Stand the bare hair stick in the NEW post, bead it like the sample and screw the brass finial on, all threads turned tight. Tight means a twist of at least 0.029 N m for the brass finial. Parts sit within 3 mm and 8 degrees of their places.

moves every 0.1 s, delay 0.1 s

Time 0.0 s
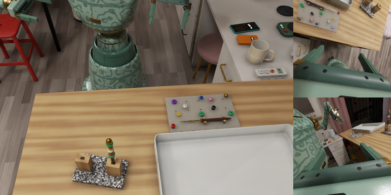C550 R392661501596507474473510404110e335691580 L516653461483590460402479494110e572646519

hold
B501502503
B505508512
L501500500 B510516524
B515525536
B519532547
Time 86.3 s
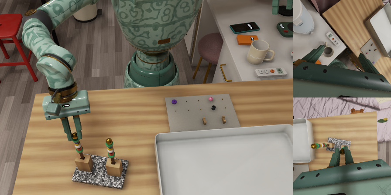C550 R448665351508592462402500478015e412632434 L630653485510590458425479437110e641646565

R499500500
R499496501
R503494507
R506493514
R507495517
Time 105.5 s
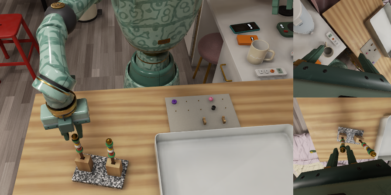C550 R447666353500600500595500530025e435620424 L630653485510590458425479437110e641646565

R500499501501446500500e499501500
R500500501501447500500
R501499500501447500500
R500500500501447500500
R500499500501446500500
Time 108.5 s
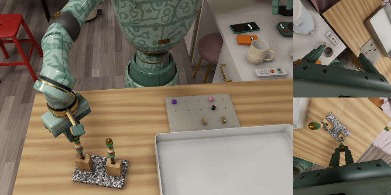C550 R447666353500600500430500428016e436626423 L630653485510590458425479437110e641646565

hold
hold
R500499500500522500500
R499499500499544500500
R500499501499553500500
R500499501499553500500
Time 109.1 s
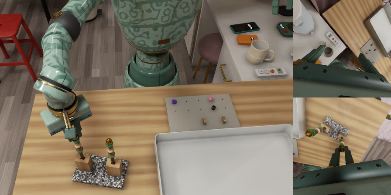C550 R447666353500600500412500453016e436626423 L630653485510590458425479437110e641646565

R500499500499553500500
R500499500499554500500e499494501
R500499501499554500500
R499499501499554500500
R499499500499553500500
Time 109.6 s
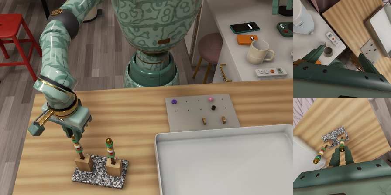C550 R447666353500600500412500548016e436624423 L630653485510590458425479437110e641646565

R499499500499553500500
R500499501499553500500
R500499501499554500500
R500499500499553500500e501493500
R500499500499554500500
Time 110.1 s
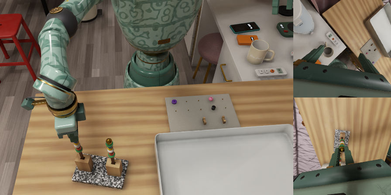C550 R447666353500600500491500600016e435623423 L630653485510590458425479437110e641646565

R499499500499553500500
R499499501499554500500
R500499500499554500500
R500499500499553500500
R500499501499553500500
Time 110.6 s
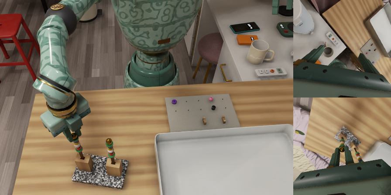C550 R447666353500600500578500562016e435620424 L630653485510590458425479437110e641646565

R499499501499553500500e499493501
R499499501499554500500
R500498500499554500500
R500499500499553500500
R500499501499553500500
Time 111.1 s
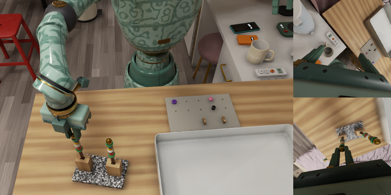C550 R447666353500600500595500468016e436618424 L630653485510590458425479437110e641646565

R500499501499553500500
R500499500498554500500
R500499500498554500500e500492501
R499499500499553500500
R499499501499553500500
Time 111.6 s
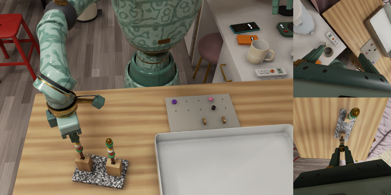C550 R447666353499600500526500403016e436616424 L630653485510590458425479437110e641646565

R500499501499550499500
R500499500499531500500
R500499500499511500500
hold
hold
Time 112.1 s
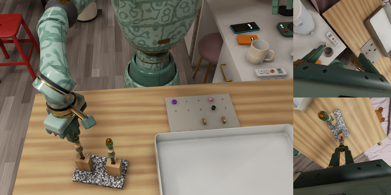C550 R447666353500600500460500408016e436615424 L630653485510590458425479437110e641646565

hold
R500499500500500500510
hold
hold
hold
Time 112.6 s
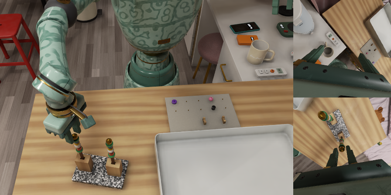C550 R447666353500600500460500408026e436614424 L630653485510590458425479437110e641646565

R500499501500490500500
R500499501501469500500
R499500500501453500500
R500500500501447500500
R500500501501447500500
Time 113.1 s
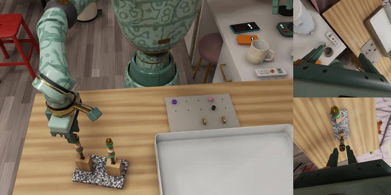C550 R447666353500600500499500400026e436616424 L630653485510590458425479437110e641646565

R500500501501447500500
R499500500501447500500e500501501
R499499500501446500500
R500499501501446500500
R500500501501447500500
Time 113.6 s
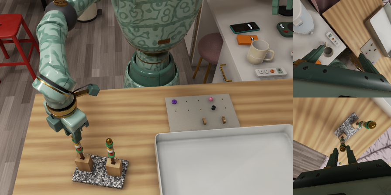C550 R447666353500600500583500444026e436617424 L630653485510590458425479437110e641646565

R500500500501447500500
R500500500501447500500
R500500501501447500500
R500500501501447500500
R500499500501446500500e501501501
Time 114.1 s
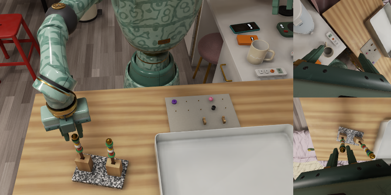C550 R447666353500600500593500537026e435620424 L630653485510590458425479437110e641646565

R500499500501446500500
R500499501501446500500
R500500501501447500500
R500500500500447500500
R500500500500447500500
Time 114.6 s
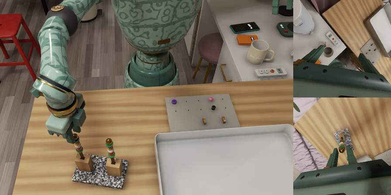C550 R447666353500600500519500598026e436622423 L630653485510590458425479437110e641646565

R500500501501447500500
R500499501501446500500
R500499500501447500500e502500500
R500500500501447500500
R500500500501446500500
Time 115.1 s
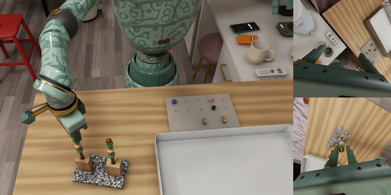C550 R447666353500600500429500571026e436624423 L630653485510590458425479437110e641646565

R500500501501446500500
R500499500501446500500
R500500500501447500500
R500500501501447500500
R500499501501446499500
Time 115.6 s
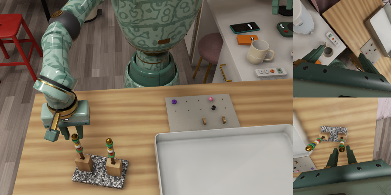C550 R447666353499600500402499480026e437626423 L630653485510590458425479437110e641646565

R499499500501456499500
R500500500500477500500
hold
hold
R500499501500500500497
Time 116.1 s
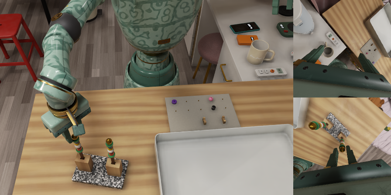C550 R447666353500600500431500428026e437627423 L630653485510590458425479437110e641646565

hold
hold
R500500500500501500497
hold
R500499500500500500497
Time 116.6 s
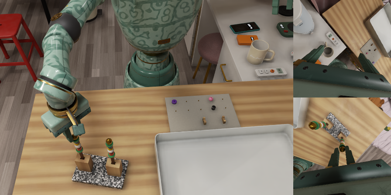C550 R447666353500600500431500428020e437627423 L630653485510590458425479437110e641646565

hold
R500499501500500500497
hold
hold
hold
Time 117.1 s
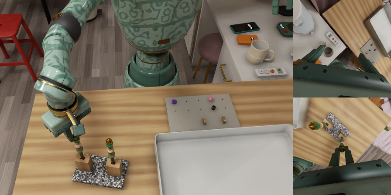C550 R447666353499600500431500428016e437627423 L630653485510590458425479437110e641646565

hold
R499499500499522500500e497495501
R499499500499544500500
R500499501499552500500
R501500501499553500500
R500499500499553500500
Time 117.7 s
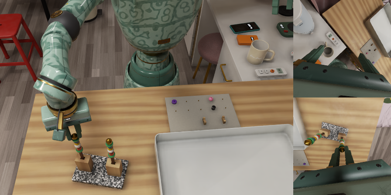C550 R447666353500600500402500480016e436625423 L630653485510590458425479437110e641646565

R499499500499553500500
R500499500499553500500
R500499501499554500500
R500499501499554500500e497494501
R499499500499553500500
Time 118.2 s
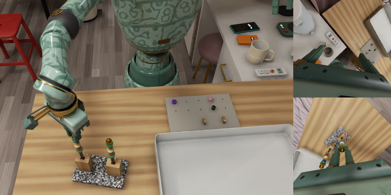C550 R447666353500600500429500571016e436624423 L630653485510590458425479437110e641646565

R499499500499553500500
R500499500499553500500
R500499501499553500500
R499499501499553500500
R499499501499553500500
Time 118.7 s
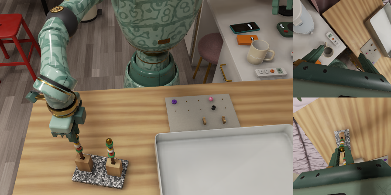C550 R447666353500600500520500598016e435622423 L630653485510590458425479437110e641646565

R500499500499553500500e501493500
R500499500499554500500
R500499500499554500500
R500499501499553500500
R500499501499553500500
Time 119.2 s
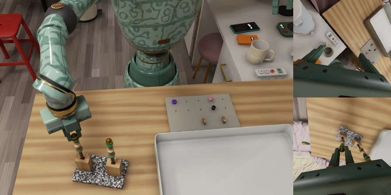C550 R447666353500600500592500538016e435620424 L630653485510590458425479437110e641646565

R499499500499553500500
R499499500499553500500
R500499501499553500500e501492500
R500499501499553500500
R499499500499554500500
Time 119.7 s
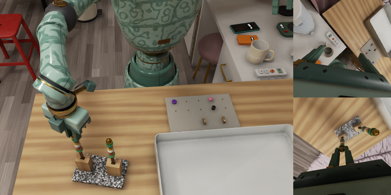C550 R447666353500600500583500445016e435618424 L630653485510590458425479437110e641646565

R500499500499554500500
R500499501499553500500
R500499501498553500500
R500498500498553500500
R500498500499550500500
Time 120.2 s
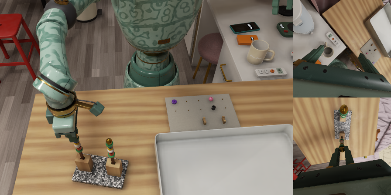C550 R447666353500600500499500400016e436616424 L630653485510590458425479437110e641646565

R500499500499531500500
R500499500499511500500
R499499501500502500500
hold
R500500500
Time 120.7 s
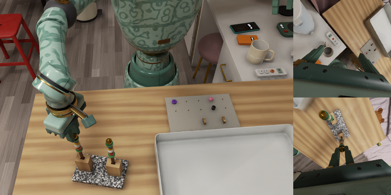C550 R447666353500600500462500407016e436615424 L630653485510590458425479437110e641646565

hold
hold
R500499501500500500509
hold
hold
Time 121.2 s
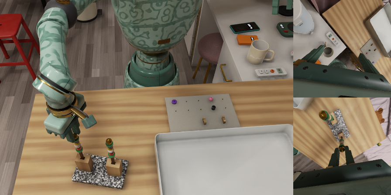C550 R447666353500600500462500407025e436615424 L630653485510590458425479437110e641646565

hold
R499500500500496500500
R499500500500478500500
R500500500501458500500e500500501
R500499501501449500500
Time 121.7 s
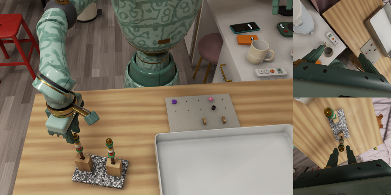C550 R447666353500600500483500401025e436615424 L630653485510590458425479437110e641646565

R501499500501447500500
R500499500501446500500
R499500501501447500500
R500500501501447500500
R500500501501446500500
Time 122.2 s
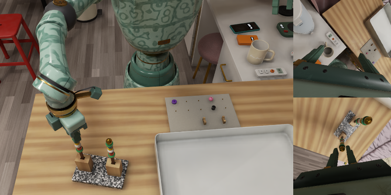C550 R447666353500600500573500431025e435617424 L630653485510590458425479437110e641646565

R500500501501446500500e501502499
R500499500501447500500
R500499501501447500500
R500501501501447500500
R500500500501447500500
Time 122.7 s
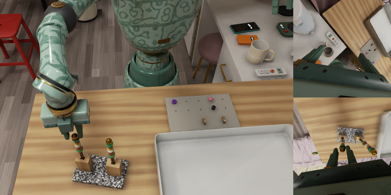C550 R447666353500600500597500523025e435619424 L630653485510590458425479437110e641646565

R500499500501446500500
R500499501501446500500
R500500500501447500500
R500500500501447500500e501501500
R500500500501447500500
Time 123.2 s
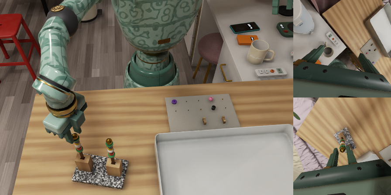C550 R447666353500600500535500594025e436622423 L630653485510590458425479437110e641646565

R500499501500446500500
R500499501500446500500
R499500501501446500500
R500500500501450500500
R500500500500469500500
